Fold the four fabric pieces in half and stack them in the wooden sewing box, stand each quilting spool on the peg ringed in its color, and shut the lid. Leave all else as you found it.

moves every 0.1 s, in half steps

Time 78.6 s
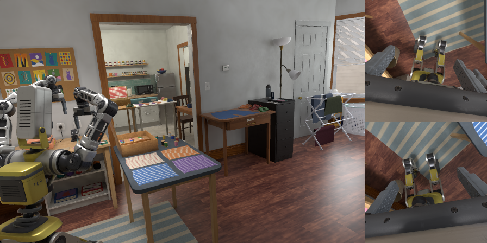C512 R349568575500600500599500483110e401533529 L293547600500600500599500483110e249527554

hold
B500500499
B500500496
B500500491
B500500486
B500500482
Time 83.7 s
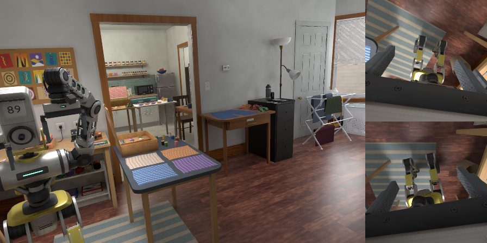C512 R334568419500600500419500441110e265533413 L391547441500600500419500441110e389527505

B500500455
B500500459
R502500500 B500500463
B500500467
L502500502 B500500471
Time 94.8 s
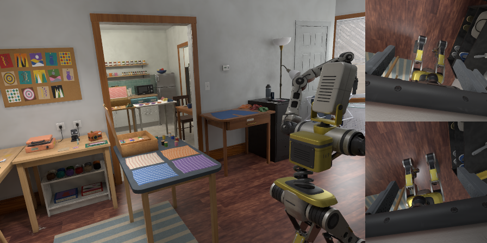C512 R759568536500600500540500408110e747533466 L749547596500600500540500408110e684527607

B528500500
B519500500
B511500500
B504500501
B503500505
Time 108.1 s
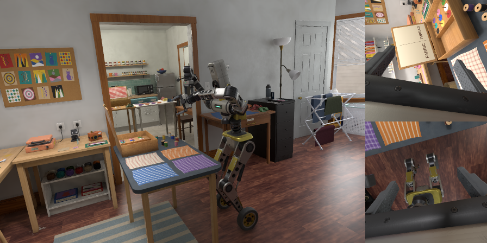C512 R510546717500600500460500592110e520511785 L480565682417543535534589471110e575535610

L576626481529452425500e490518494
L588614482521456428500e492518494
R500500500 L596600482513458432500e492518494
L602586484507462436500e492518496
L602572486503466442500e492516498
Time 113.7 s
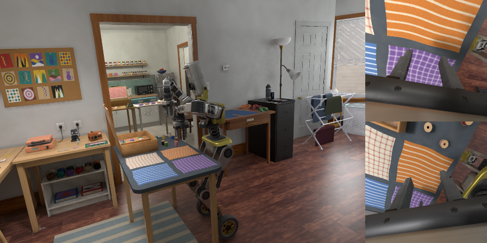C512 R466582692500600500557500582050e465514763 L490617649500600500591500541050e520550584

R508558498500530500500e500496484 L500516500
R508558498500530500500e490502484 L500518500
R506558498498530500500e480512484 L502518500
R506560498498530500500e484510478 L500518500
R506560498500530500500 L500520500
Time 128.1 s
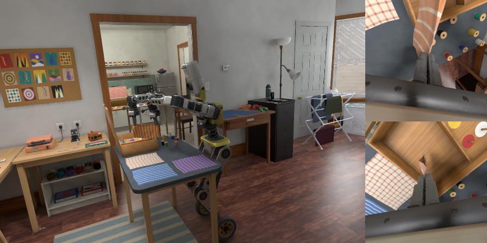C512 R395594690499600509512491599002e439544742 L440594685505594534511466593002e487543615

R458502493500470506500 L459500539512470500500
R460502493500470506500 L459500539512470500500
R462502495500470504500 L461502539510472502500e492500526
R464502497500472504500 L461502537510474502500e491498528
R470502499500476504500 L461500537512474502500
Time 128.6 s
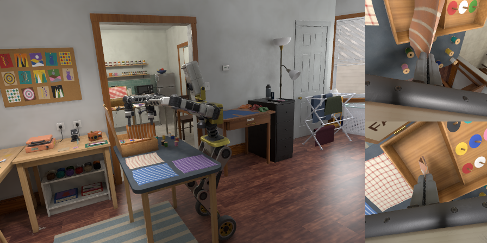C512 R383595689493599508482491598002e439548734 L427595697493590544484456588002e484544623

R472502503500478504500 L463502537512478504500
R474502507498480504500 L467504537510480504500
R478502512498484504500 L471504537510484504500
R482506518500488502500 L475506536510488504500
R484516522502490502500 L477514534510490504500
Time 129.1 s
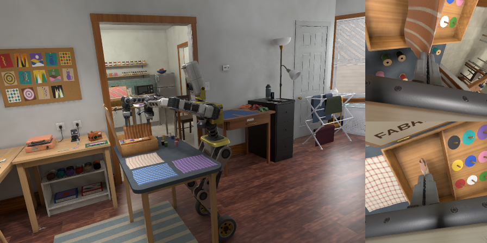C512 R376596691489599505465491593002e439550733 L419596707482585550471447579002e481547630

R484528526506492502500 L479526536510492504500
R483546528510494504500 L481548538510494504500e490528520
R483564528514496506500 L481564536510494504500e488538520
R485568528516496506500 L483568532510496504500e488542518
R488562524514496506500 L487562528508498504500
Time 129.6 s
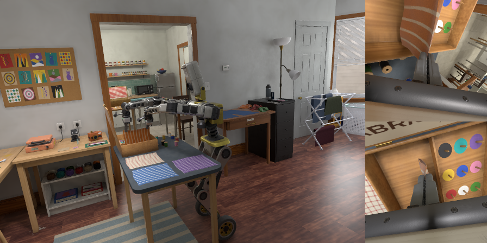C512 R372608698485598513461482590002e437555736 L414608716476580556468439573002e477557635

R492548518510498504500 L492548520506498504500
R494534514506500502500 L494534514
R498516506504500502500 L498518506502500500500
R500504502 L500504502
hold
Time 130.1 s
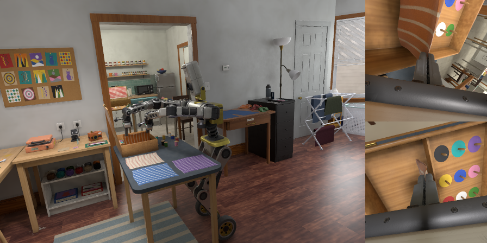C512 R371617702482596520460474588002e436559737 L412618720474577559469436570002e476562638

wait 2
R500500500
hold
R500506500 L500504498
R500512498 L500510496
R502518494 L502518494498500498500
R504522490 L504524492496500498500
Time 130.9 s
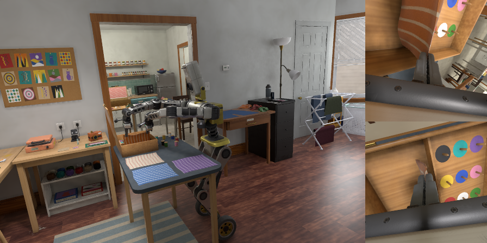C512 R371620701482596520461474588002e436560736 L412620719474577558468436570002e476563637

R506528486 L504528488494500498500
R506530484 L506530486492500498500
R506530482498500500500 L508530482492500496500
R508528482496500498500 L508530480490500496500
R508528478494500498500 L508528478488500496500
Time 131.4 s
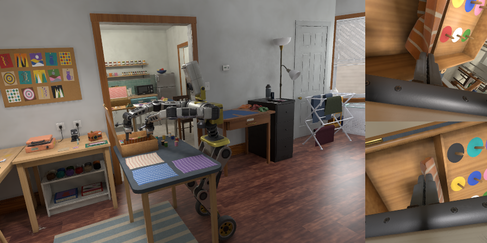C512 R373628697482597519460475589002e436564734 L414628715477582552467443575002e476565637

R510528476494500498500 L510526478488500494500
R510524476494500498500 L512524476486500494500
R510524474494500498500 L512524476486500494500e500488508
R512524474494500498500 L512524476486500494500e502490504
R512522474496500498500 L510522474486500494500e500496504
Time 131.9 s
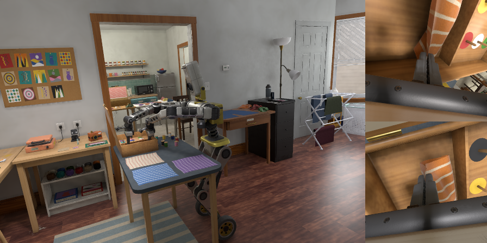C512 R376635690484598514460481590002e436568731 L417635708481589541464455582002e476564637

R511520472 L511520472486500494500
R511518472498500500500 L513518472488500496500
R510516474 L512516474492500496500
R510514478 L510514476494500496500
R508510482 L508512482494500498500
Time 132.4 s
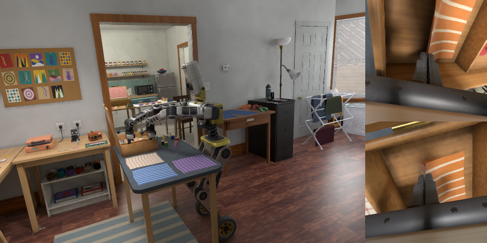C512 R379640683485598512460483590002e437571726 L420640701486593533462464585002e476563636

R504506488 L504508488496500498500
R502504494 L502502494
hold
hold
hold
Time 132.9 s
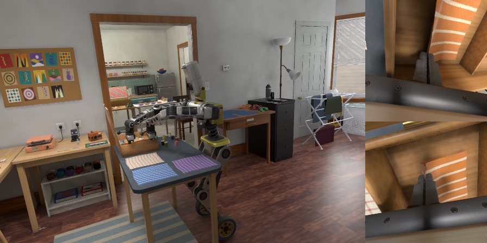C512 R380641681485598512460483590002e438572725 L421641700487594531462466586002e476563635

R500500500500500500512 L500500500500500500512
hold
hold
hold
R500498500 L500498500
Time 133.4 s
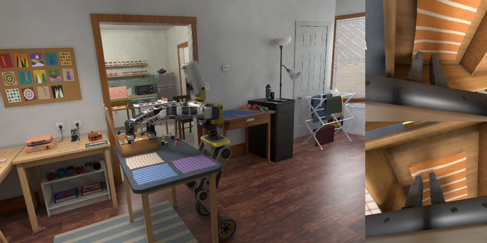C512 R380641681485598512460483590014e438572725 L421641700487594531462466586014e476563635

R500494500 L500494498
R502488498 L502490496
R502482498 L502484494
R504476498 L504478492
R506470496 L504472490
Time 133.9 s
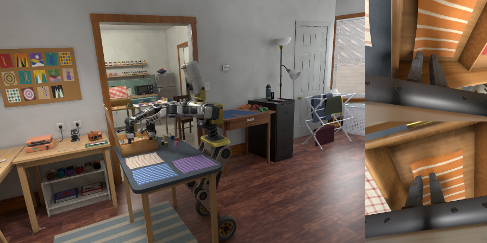C512 R380636681485598512460483590014e437569725 L421636698486594531462466586014e477561633

R504470496 L504470492
R502474498498500498500e502478502 L502472496
R502470500498502498500 L504468498500502500500
R502452498496504498500 L504454496498504500500e508466496
R502440498494504496500 L504440494498504500500
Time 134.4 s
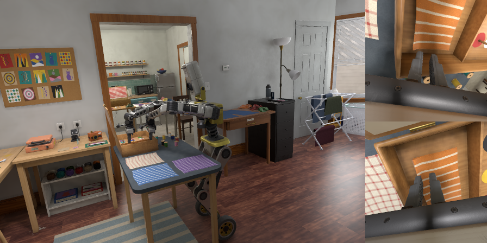C512 R381627680486598510462485591014e437563727 L422627697487594531463466587014e478554631

R502436498494504494500 L506436496498504500500
R502438498494506496500 L506438496498504498500
R504438498494506496500 L506438496498506498500
R502446500494504496500 L504446496498504500500
R502462500 L504462496498502500500
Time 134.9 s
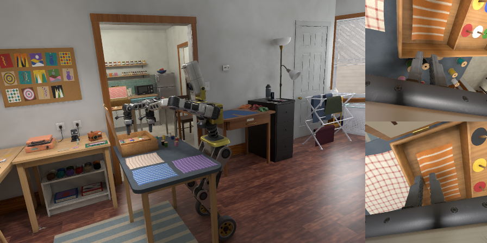C512 R382609680491599505465493593014e438556727 L424609695488595529467468589014e481546629

R502480500498500498500 L502480498
R500492500 L500492498
L500498500
hold
hold
R500502498500504500536 L502500494498504500536e502494500
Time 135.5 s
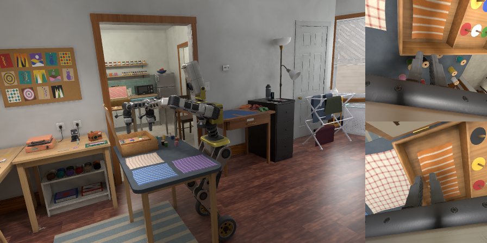C512 R382607680492600504465493594014e439555727 L424607695489595529467469589014e482545629

R502502496500510500500 L506500484498510500500e504494492
R504500494500514498500 L511502472496514498500
R506500492500518498500 L513502464496518498500
R508502490500522498500 L515500456494522498500
R508502490500524498500 L515502450494524498500
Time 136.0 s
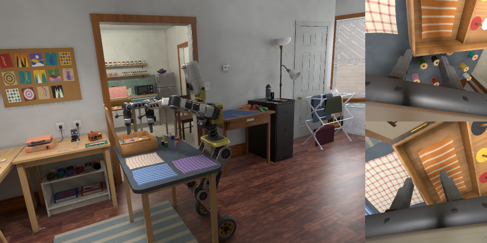C512 R383608678494600505479494598050e439556724 L427607687494596527480473594050e483545624

R510502488500526496500 L515502450494526498500
R510502490500526496500 L515502450492526500500
R512502490500526498500 L513502450492526500500e510496476
R512502492498526498500 L511502450494526500500e510496476
R512502490498526498500 L509502450494526500500
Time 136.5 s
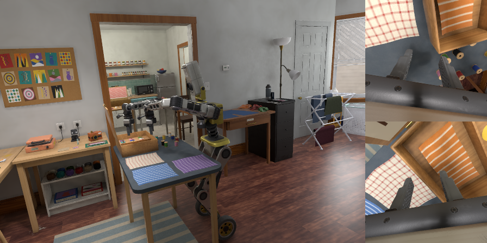C512 R386608675498600506504494600050e441556721 L431608673500598522505479598050e486545616

R512502490498526498500 L509504450492526500500
R514504490498526498500 L509502452494526500500
R516502492500526498500 L507502452494526500500
R516502492500526500500 L505504452494524500500
R516504490498526500500 L503504452494524502500
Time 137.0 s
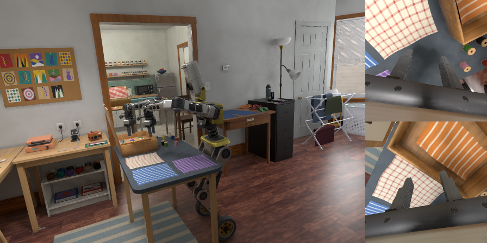C512 R390609673500600505527495596050e440556721 L433609661504599516527484595050e489547609

R516506492498526500500 L503504454494526502500e512498482
R518506490498524500500 L503504454494526502500
R520504490498526500500 L501504454494526502500
R520504490498526500500 L499506454496526502500
R520506488498528500500 L497508452496528504500
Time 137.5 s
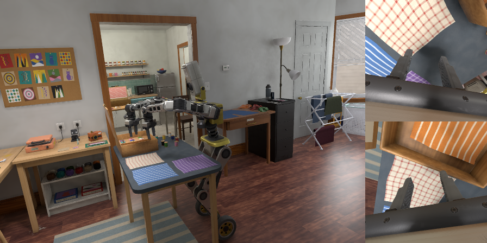C512 R395610670501600503550497586050e439555725 L434610648506599509550489586050e492548604

R520510486498530500500 L493510448494530504500
R520514484498530500500 L489514446494532504500
R520518482498532500500 L485518446496532504500e506508488
R520520480500532502500 L485520446496532504500
R520522480500532502500 L483520448496532504500
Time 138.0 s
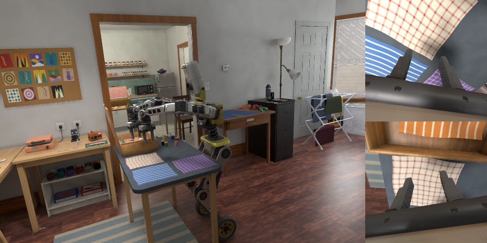C512 R401614665501600501575498566050e439555725 L430614632503600503576495565050e494551600

R520526480498530502500 L483526452496530504500
R518530480498528502500 L481530458496528504500
R514532482500524500500 L483530464498524504500
R512534486500520500500 L485534470498520504500
R510536492498516500500 L488536480498514502500
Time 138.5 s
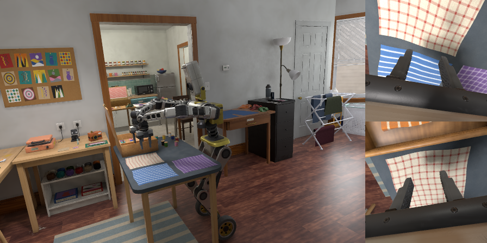C512 R405622661500600501589499546050e439558723 L426621621501600501589499546050e493557598

R506538496498510500500e498510494 L492540490500510502500
R502552498500506500500 L494550496500508502500
R502562500500504502500 L496562496
R502566502 L496568500500502500500e490530508
R500564502500502500500 L498564500500502500500e490524510
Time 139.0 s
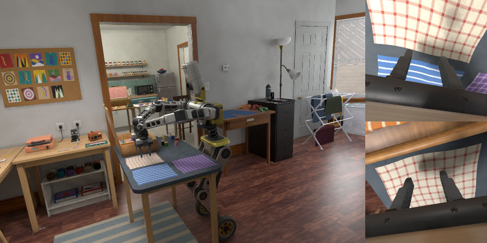C512 R407638660499600500592500539050e439564722 L424638619500600500592500539050e491565599

R500550500 L500550500e494522506
R500534498 L500534500e498520502
R500516500 L500516500
hold
L500500500
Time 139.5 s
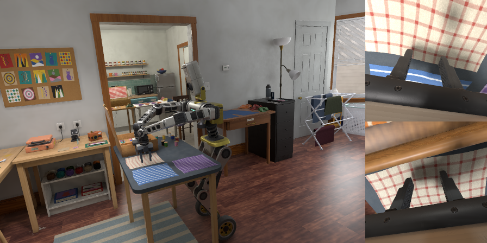C512 R407646660500600500592500538050e439569721 L424646619500600500592500538050e490569599

R500500500
R500502500 L500502500
R500508500 L500510500
R500514500 L500520500
R500514500 L500524500
R500512500 L500522500
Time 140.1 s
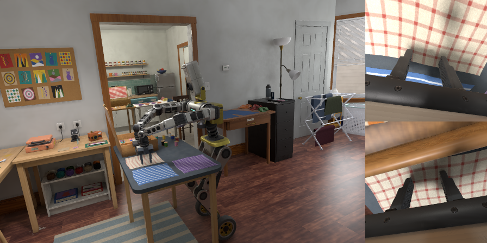C512 R407648660500600500592500538050e439570720 L424649619500600500592500538050e490571600

R500506500 L498516500
R500500500 L500510500
R500500500 L500510500
R498504500
R498508500 L500508500
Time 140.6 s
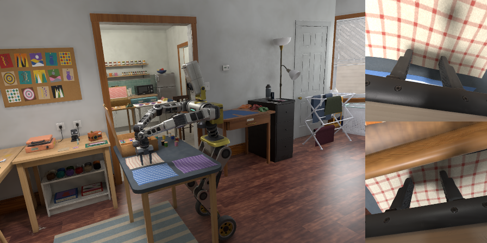C512 R407649660500600500592500538050e439571720 L424651619500600500592500538050e490572600

R500508498
R500506498
R498506500 L500506500
R498508500
R500508500500500500495 L500506500500500500494
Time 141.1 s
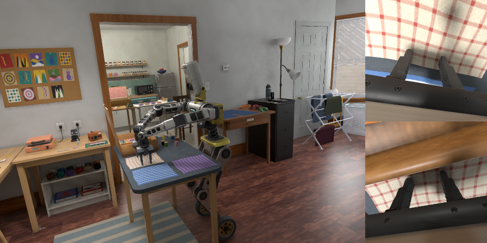C512 R407651660500600500592500538050e439572720 L424651619500600500592500538050e490572600

R500508500
L500508500
hold
hold
R498506498
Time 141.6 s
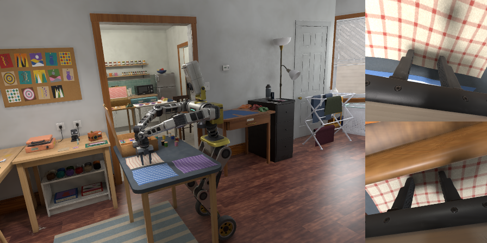C512 R407651660500600500592500538045e439572720 L424651619500600500592500538045e490572600

R498506498500500500493 L500508500500500500494
hold
hold
R500508500
R500508500500500500495 L498506500500500500495
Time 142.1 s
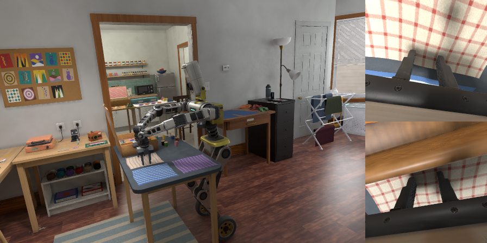C512 R407651660500600500592500538039e440572719 L424651619500600499592500538040e490572600

hold
R500506500500500500494 L500506500502500500494
L500508500
R500508500500500500495 L500508498500500500495
hold
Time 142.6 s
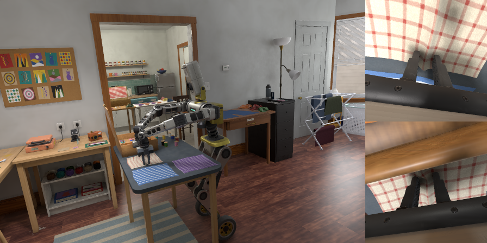C512 R407651660500600500592500538025e439572719 L424651619500600500592500538025e490572600

R498508500500500500494 L500506498500500500494
hold
R498508500500500500494 L500508498500500500494
hold
R500506500500500500495 L500508498500500500495
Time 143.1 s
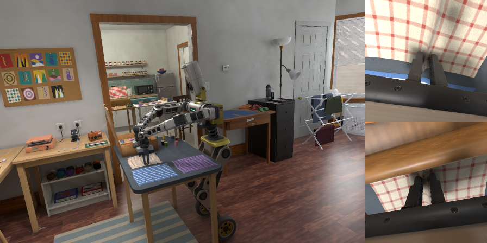C512 R407651660500600500592500538015e440572719 L424651619500600500592500538014e490572600

hold
R500508500500500500497 L500508498500500500497
hold
L500508498500500500495
hold
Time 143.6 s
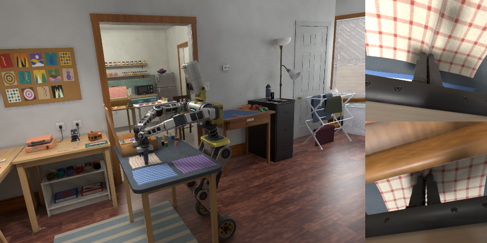C512 R407651660500600500592500538005e440572719 L424651619500600500592501538002e490572600

hold
hold
hold
hold
hold
hold
hold
hold
hold
L500510498
hold
L500508498
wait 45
R498502500
hold
R500502500500500500495
hold
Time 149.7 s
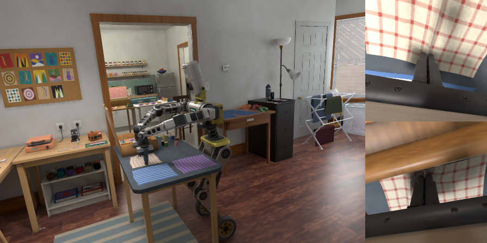C512 R407651660500600500592500539002e439572720 L424651619500600500592500538002e490572600

R498502500
R498502500
R498502500500500500510
hold
hold
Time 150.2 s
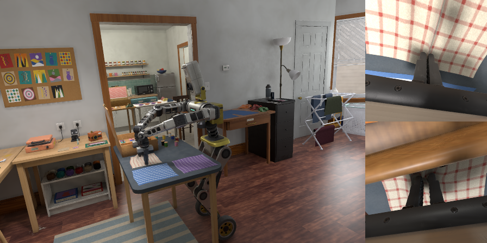C512 R407651660500600500592500539012e439572720 L424651619500600500592500538002e490572600

R500502500500500500494
R500502500500500500494
R500502500500500500495
hold
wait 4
R498494500 L500498498
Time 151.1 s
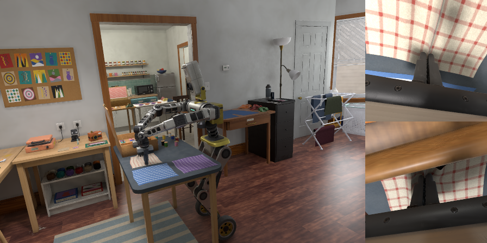C512 R407651660499600500592501539002e439572720 L424651619500600500592500538002e490572600

R500482500 L500482498
R500462500500502500500 L500460498
R500446500 L502444500
R500434500 L502432500
R502426500500500498500 L502426498500500498500
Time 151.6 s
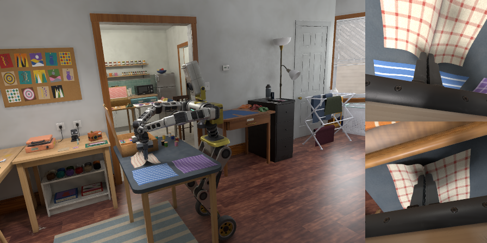C512 R407639660499600500593501538002e439565722 L424639619499600500592501538002e491566598

R502422500 L502422500e506460498
R500424502 L502424502e508456500
R500422502500498498500 L502422502500498498500e506456504
R498418502502496498500 L504418504500496498500
R496412506502492500500 L508412510502492498500
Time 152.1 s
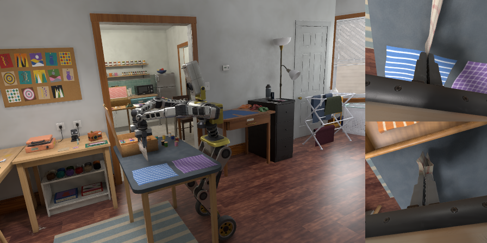C512 R407619660501600500592500539002e440554724 L425619619501600500592499539002e493555598

R494410510500488500500 L512410516502488498500
R492418512500484498500 L514418522500484496500
R490434512502482498500 L514434524500482496500e504464514
R488460512502482498500 L513460526502482496500e504474510
R488482514502482498500 L513482528504482496500e498486508
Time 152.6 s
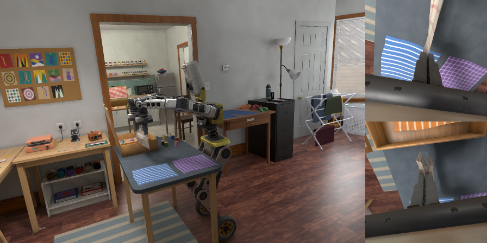C512 R405597663502600501585498553002e442547724 L429597625503600502585497553002e495545601

R486494514502480498500 L511492530504480494500
R484496516502478498500 L511496534504478494500
R484498518502478500500 L511498540504478494500
R482498520504476500500 L511498544504476494500
R482498520504474498500 L509496546506474494500
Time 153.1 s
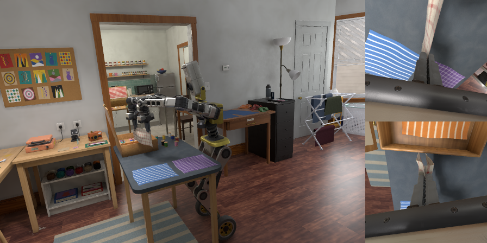C512 R400596668503600503572496569002e442548723 L432596636507600507571490569002e494544603

R480498518502474498500 L507496548506474494500
R480498520502472500500 L507498552506472494500
R480498522504472500500 L507500556508472494500e492494516
R480498522504472500500 L505498558510472494500e492494518
R480500520504472500500 L503498558510472494500e492498516
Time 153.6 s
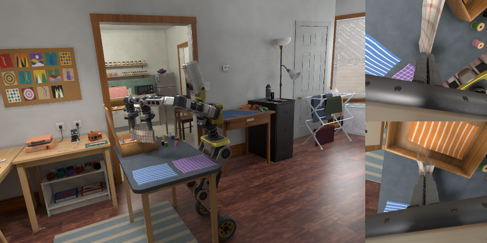C512 R395595673503600507551493586002e442549722 L433595650510598516550481585002e491543607

R480500520502472502500 L499498558510472496500e490500516
R480498518502470502500 L497500558510472496500e488500518
R480498520502472502500 L495500560510472496500
R480500518502472500500 L495500558510472496500
R480500518502472500500 L491500556510472496500
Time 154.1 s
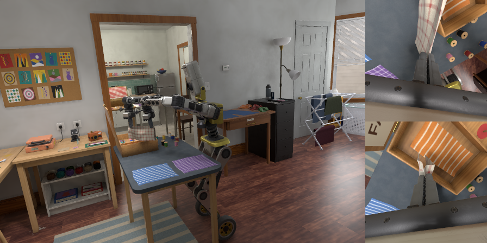C512 R389595679500600509526491596002e442550722 L432595667508596527524472593002e488543612

R480500516502474502500 L489500556510474498500
R480500516500474504500 L487500558512474500500e492498520
R480502516500472504500 L485500562512472500500e492496524
R480500516500470504500 L483500562512470498500e490500524
R480502516500470502500 L479502562512470500500e490500524
